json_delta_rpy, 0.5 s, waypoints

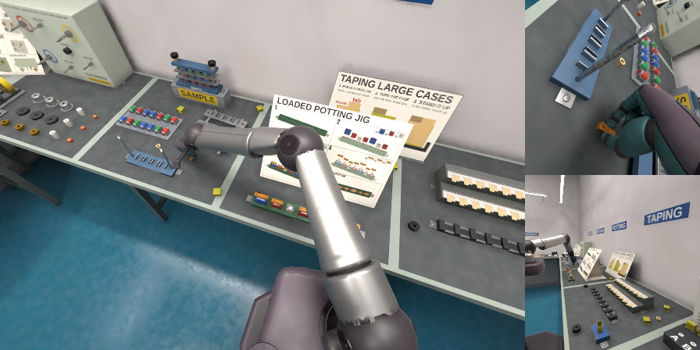R 445 632 16, 20 -4 -98, 19 98 0, 1, tips 15 34 125, 16 58 126, 6 43 73, -10 40 65, -21 39 59. Base. Head 20 57. Camera 8 180 742, 52 18 -84, 34 -94 0

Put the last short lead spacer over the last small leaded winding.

{"arm": {"position": {"x": -1.1, "y": -6.1, "z": 40.4}, "rotation": {"roll": -0.4, "pitch": 0.1, "yaw": 0.0}, "grip": 0.00, "thumb": {"thumb_x": 0.1, "thumb_y": 2.9, "thumb_z": -0.4}, "index": {"index_x": 0.2, "index_y": -3.9, "index_z": -0.5}, "middle": {"middle_x": 0.0, "middle_y": 0.6, "middle_z": -2.6}, "ring": {"ring_x": 0.1, "ring_y": 0.9, "ring_z": -2.3}, "little": {"little_x": 0.2, "little_y": 1.0, "little_z": -2.3}}, "base": {"forward": 0.0, "left": -0.1, "turn_left": 0.0}, "head": {"pan": -0.1, "tilt": 0.0}}
